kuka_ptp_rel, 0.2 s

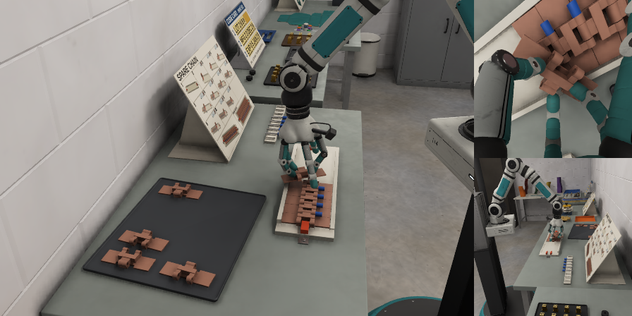R joints 18 25 116 6 46 -6, 482 -118 62, -10 11 -99, 96 -27 -13, 40, tips 0 -28 147, 102 -33 138, 17 24 147, -16 22 146, -101 -33 138. Torso joints 712. Base. Camera 764 912 703, -9 -86 -50, -99 11 -2

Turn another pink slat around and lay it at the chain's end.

PTP_REL {A1 3.00, A2 -1.16, A3 2.11, A4 0.12, A5 -0.22, A6 7.53}
GRIP(25.7)
